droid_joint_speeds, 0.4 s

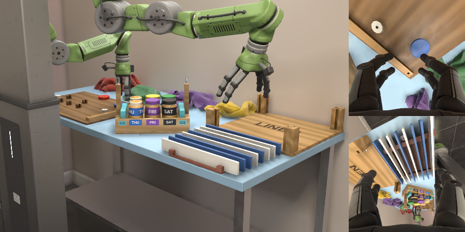R joints 70 15 64 20 130 152 -111, 290 -607 221, 11 33 -94, -95 31 0, 126, tips 18 -74 147, 18 74 147, -18 74 147, -18 -74 147. L joints -10 -13 29 88 133 130 7, 425 136 74, 0 -1 -100, 72 69 -1, 57, tips 18 36 147, 18 -37 147, -18 -36 147, -18 36 147. Torso joints 839. Base. Camera -818 -1402 532, 69 67 -27, 70 -71 0

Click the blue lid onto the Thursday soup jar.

[0.00, 0.00, 0.00, 0.00, 0.00, 0.00, 0.00, 0.00, 0.000, 0.000, 0.000, 0.000, 0.000, 0.000, 0.000, 0.000, 0.000, 0.000, 0.000, 0.000, 0.27, 0.07, -0.10, -0.10, 0.15, -0.22, -0.15, 0.55, 0.000, 0.000, 0.000, 0.000, 0.000, 0.000, 0.000, 0.000, 0.000, 0.000, 0.000, 0.000, 0.000, 0.000, 0.000, 0.000]
